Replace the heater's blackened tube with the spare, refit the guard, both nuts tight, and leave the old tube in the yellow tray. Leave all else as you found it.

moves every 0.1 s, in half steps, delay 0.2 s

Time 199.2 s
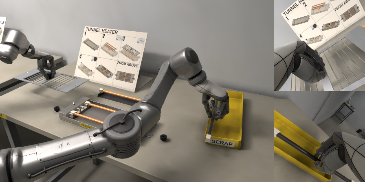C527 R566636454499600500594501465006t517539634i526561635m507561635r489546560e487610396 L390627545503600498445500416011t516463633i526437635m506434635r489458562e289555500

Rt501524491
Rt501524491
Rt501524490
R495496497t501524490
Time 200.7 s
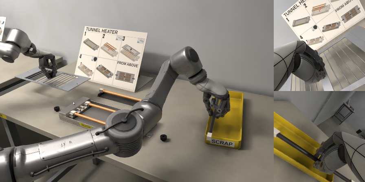C527 R570635459500600500594500465006t517539634i526561635m507561635r489546560e493611403 L394626550504600498445500416011t516463633i526437635m506434635r489458562e296555507

Rt500524491 B537491501
Rt500524490 B527493501
Rt500524490 B515496500
Rt500524490
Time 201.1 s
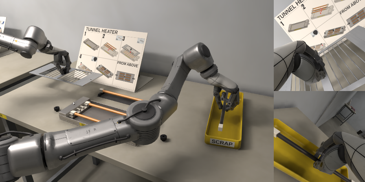C527 R582637472500600500594500465006t517539634i526561635m507561635r489546560e504611413 L407627563503600497446500416011t516463633i526437635m506434635r489458562e306555517

Rt500524490
Rt500524491
Rt500524491
Rt500524490
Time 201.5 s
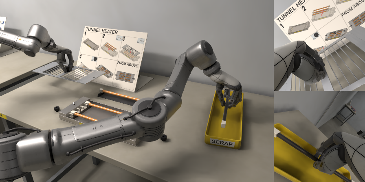C527 R583635472500600500594500465006t517539634i526561635m507561635r489546560e505611414 L407626563504600498446500416011t516463633i526437635m506434635r489458562e307555518

Rt500524490
Rt500524490m499489495
Rt500524490
Rt500523491
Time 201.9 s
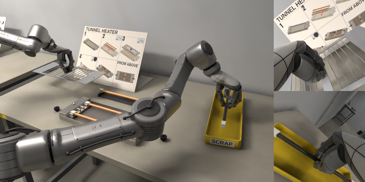C527 R584636473500600500594500465006t517539634i526561635m507561635r489546560e505611414 L408627564503600498445500416011t516463633i526437635m506434635r489458562e307555518

Rt500523491
R496502498t500523490m499488494
R497522497t500523490
R499542496t500523491i498489496
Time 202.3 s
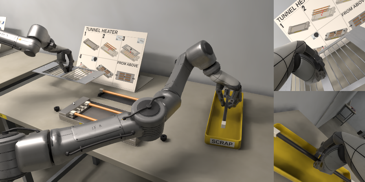C527 R584636473500600500594500465006t517539634i526561635m507561635r489546560e505611414 L408627564503600498446500416011t516463633i526437635m506434635r489458562e307555518

R497554497t499523491
R496552498t499523491
R496540498499500501500t499523491
R496524498t499523491
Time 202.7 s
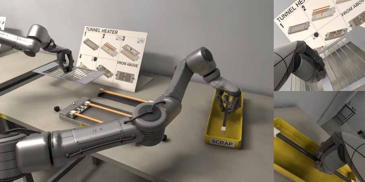C527 R584647473500600500594500465006t517539634i526561635m507561635r489546560e506617412 L408627564503600498445500416011t516463633i526437635m506434635r489458562e307555518

R496508498t499523491
Rt499523491
Rt499523491
Rt499523491
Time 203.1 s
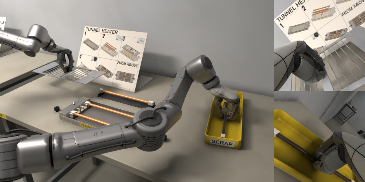C527 R584650472500600499594500465006t517539634i526561635m507561635r489546560e505618412 L408627564503600498446500416011t516463633i526437635m506434635r489458562e307555518

R497500500t499516495i498493498m499492497
Rt500504499i500498499m500498499
Rt500500499i500501500m500501500
Rt500500499
Rt500499500i500501500m500501500
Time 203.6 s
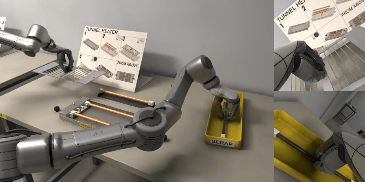C527 R584650473500600499594500465008t516538634i526562635m507562635r489546560e505618412 L408627564503600498446500416011t516463633i526437635m506434635r489458562e307555518

Ri500502500
Rt500497500i500505500m500504500
Rt499495500i500508500m500507500r500499504
R497496497t499494500i500508500m499507499r500499506
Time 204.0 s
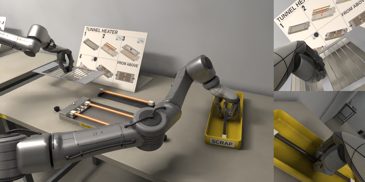C527 R584650473500600499594500465010t516537634i526563635m507564635r489546560e505618412 L408627564503600498446500416011t516463633i526437635m506434635r489458562e307555518

R496484498t499494501m499505500r500499506
R496466498501500499500i500504501r500498507
R496448498t500502500i500501500
R495438497t501512497i499496499m500496499r500500501
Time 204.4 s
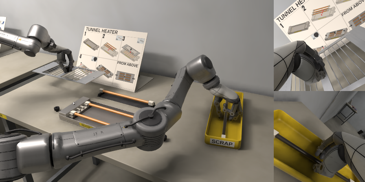C527 R584647473500600500594500465026t515530634i526572635m506571635r489544568e505617413 L408627564503600498445500416011t516463633i526437635m506434635r489458562e307555518

R495440497t500502500i500498500m500499500r500500501
R497452497t500502500i500499500
R499472499t500509498i499496499m500496499r500500499
Rt500497501i500499501m500499501r500500501
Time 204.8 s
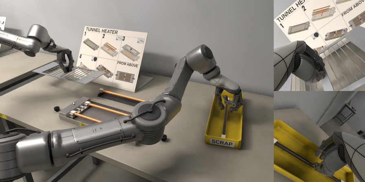C527 R584636473500600500594500465019t516535634i526570635m506570635r489543571e505612414 L408627564503600498446500416011t516463633i526437635m506434635r489458562e307555518

R496496498i500500501m500500501r500500501
hold
B498501500
B488503500
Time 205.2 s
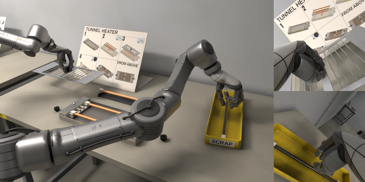C527 R584635473500600500594500465020t516533634i525569636m506569635r489543572e505611415 L408627564503600498446500416011t516463633i526437635m506434635r489458562e307555518

B473507501
B459512502
B452514502
B453514502
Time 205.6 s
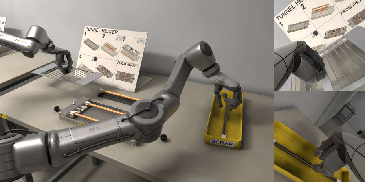C527 R577636467500600500594500465020t516532635i525569636m506569635r489543572e498611408 L401627557503600497446499416011t516463633i526437635m506434635r489458562e299555511

B462511502
B477507501
hold
hold
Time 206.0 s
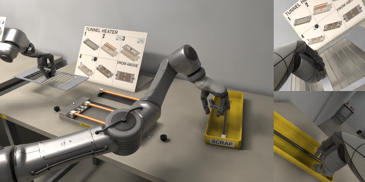C527 R564634456500600500594500466020t515532635i525569636m506569635r489543572e486611398 L388626546504600498446500416011t516463633i526437635m506434635r489458562e288555500

hold
hold
hold
hold
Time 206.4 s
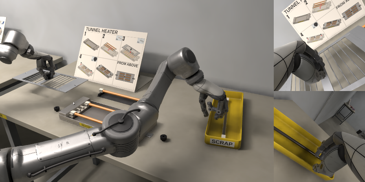C527 R565636456500600500594500466020t515532635i525569636m506569635r489543572e486611398 L388627546503600497446500416011t516463633i526437635m506434635r489458562e288555500

hold
hold
hold
hold
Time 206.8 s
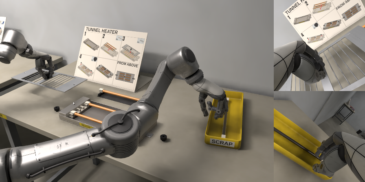C527 R565635456500600500594500466020t515532635i525569636m506569635r489543572e486611398 L388627546503600498446500416011t516463633i526437635m506434635r489458562e288555500

R472494517500488500500
R447494539500476500500
R426496558500468500500
R416494565500462500500
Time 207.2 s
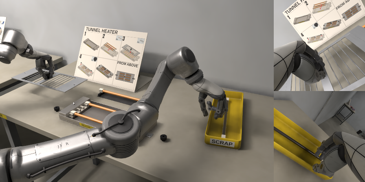C527 R560635460500600500596500473020t515532635i525569636m506569635r489543572e486612396 L388627546503600498446500416011t516463633i526437635m506434635r489458562e288555500

R411494569500460500500
R410492570501458501500e498506507
R409494573500458503500
R408494571500458503500
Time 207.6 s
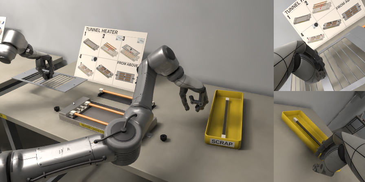C527 R545634472501600500600499496020t515532635i525569636m506569635r489543572e487616394 L388627546503600498446500416011t516463633i526437635m506434635r489458562e288555500

R409494573500458503500
R411492571501458501500
R411492571501458501500e488500535
R408494571501458501500
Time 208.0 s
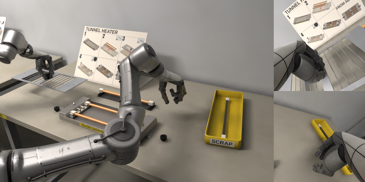C527 R527633486500600499597500526020t515532635i525569636m506569635r489543572e485617399 L388627546503600498446500416011t516463633i526437635m506434635r489458562e288554500

R409492573501458501500
R409492573501458501500
R411492571500460500500
R411494569500460500500
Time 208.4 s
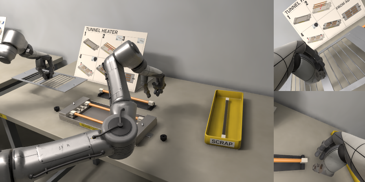C527 R506633503500600500583500556020t515532635i525569636m506569635r489543572e482617406 L388627546503600498446500416011t516463633i526437635m506434635r489458562e288555500

R411494569501460501500e473496548
R417498566501460501500e473494545
R430510554503466500500
R450528540503476500500
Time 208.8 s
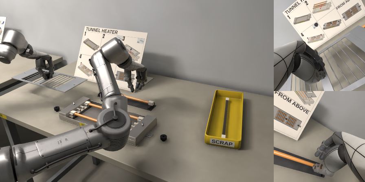C527 R489632517500600499564501577020t515532635i525569636m506569635r489543572e477616416 L388627546503600498446500416011t516463633i526437635m506434635r489458562e288555500

R472538520501488501500
R490538506
R499524499
hold
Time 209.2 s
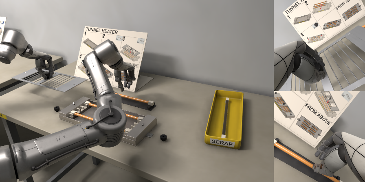C527 R482639523500600499555501584020t515532635i525569636m506569635r489543572e475620418 L388627546503600498446500416011t516463633i526437635m506434635r489458562e288555500

hold
hold
hold
hold
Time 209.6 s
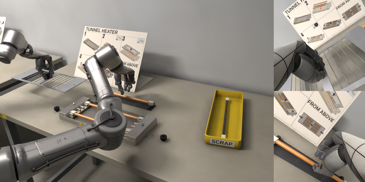C527 R482640523500600500555500584020t515532635i525569636m506569635r489543572e475621418 L388627546503600498446500416011t516463633i526437635m506434635r489458562e288555500

R500498497
hold
R500498497
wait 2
R497514497501498499500
R497530497
R499534496
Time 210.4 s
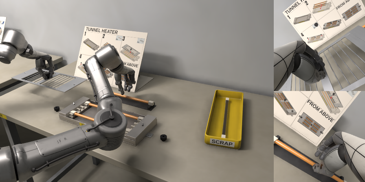C527 R482642523500600500554500584020t515532635i525569636m506569635r489543572e475621418 L388627546503600498446500416011t516463633i526437635m506434635r489458562e288555500

R500526497
R499514499
hold
hold
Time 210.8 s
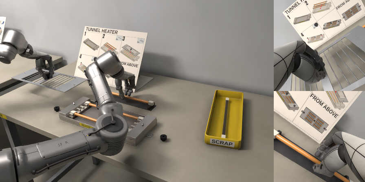C527 R482647523500600500554500584020t515532635i525569636m506569635r489543572e475625417 L388627546503600498446500416011t516463633i526437635m506434635r489458562e288555500

hold
Rt501505500i500496500m500496500
Rt501506500i500494500m500495500
Rt501506500i500494500m500495500
Rt501506500i500494500m500495500
Rt500501500i500494500m500494500
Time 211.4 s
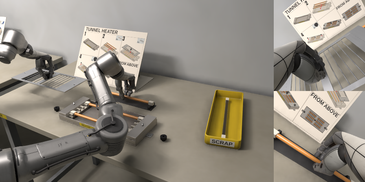C527 R482647523500600500554500584012t516537635i525565636m506565636r489543572e475625417 L388627546503600498446500416011t516463633i526437635m506434635r489458562e288555500

Rt501506498i500496498m500497498
Rt502517494i499493497m500494496r500500497
Rt503527489i498490495m500491494
Rt503527489i497488495m499489495r500500497
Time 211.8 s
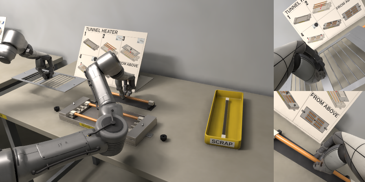C527 R482647523500600500554500584008t516537635i526561636m507562635r489543571e475625417 L388627546503600498446500416011t516463633i526437635m506434635r489458562e288555500

R497494497t503526490i497487495m499488495r500500497
R497478497t503525490r500500497
R498460494t503525490r500500497
R492442485t503525490m499488494r500500497
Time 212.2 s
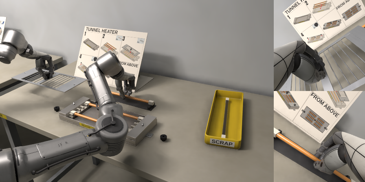C527 R482647523500600500554500584006t517540634i526562636m507562635r489543567e475625417 L388627546503600498446500416011t516463633i526437635m506434635r489458562e288555500

R485438468t503525490r500501497
R476454446t503525490r500501497
R467480427t503525490e527502452
R464496417t503525490r500501498e529508445
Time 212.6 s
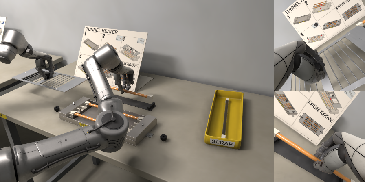C527 R480635517501600501554499584006t517540634i526562636m507562635r489544563e478621414 L388627546504600497446500416011t516463633i526437635m506434635r489458562e288555500

R464498417t503525490e526510445
R464498417t503525490r500502499e523508447
R462498418t503525490
R461498417t503525490
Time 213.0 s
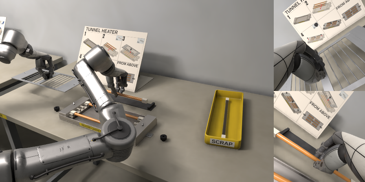C527 R473635501501600501554498584006t517540634i526562636m507562635r489546561e484622401 L388627546503600497446500416011t516463633i526437635m506434635r489458562e288555500

R464500420t503525490
R469508429t503525490
R475516445t503525490
R485522468t503525490
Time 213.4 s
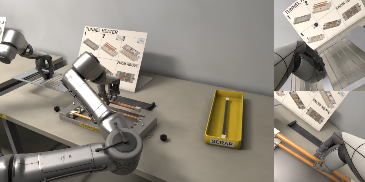C527 R466636485501600501554498584006t517540634i526562636m507562635r489547560e488624390 L388627546503600498446500416011t516463633i526437635m506434635r489458562e288555500

R494524487t503525490
R497516497t503525490
R496506498499500501500t503525490
Rt503525490
